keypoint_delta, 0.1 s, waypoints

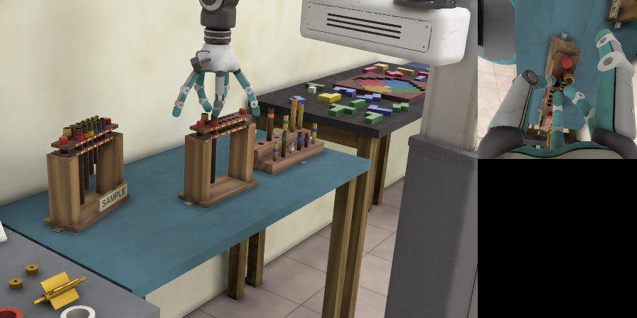R -36 388 1399, 0 100 0, -20 0 98, 21, tips 0 -18 146, 90 -29 145, 11 15 146, -10 15 146, -90 -29 145. Base. Camera 1223, 2 34 94, 100 -5 0

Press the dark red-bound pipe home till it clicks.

R495494525507501477496501527t500486501i519494488m508510501r491511501l481494488 B500500500
